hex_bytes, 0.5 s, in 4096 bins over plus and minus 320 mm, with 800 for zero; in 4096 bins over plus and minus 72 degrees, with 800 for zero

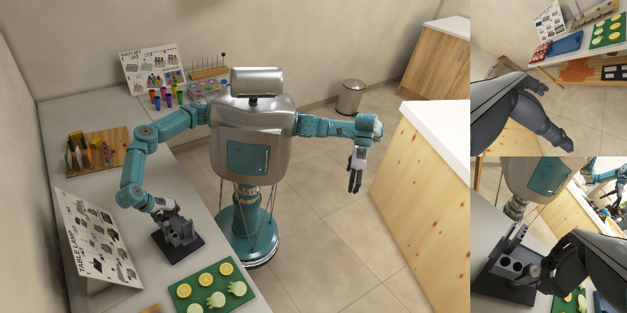R -234 952 722, 0 100 0, 91 0 42, 11, tips 16 28 107, 18 64 108, 6 45 63. L 466 827 829, 0 100 0, 18 0 98, 96, tips 15 12 123, 21 -106 124, 4 -106 125. Base. Camera 1129, 2 66 75, 100 -3 0

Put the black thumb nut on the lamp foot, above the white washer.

8017FA8297FB7F77FAFFF800800800800800800800800800800800800800800800000800800800800800800800800800800800800
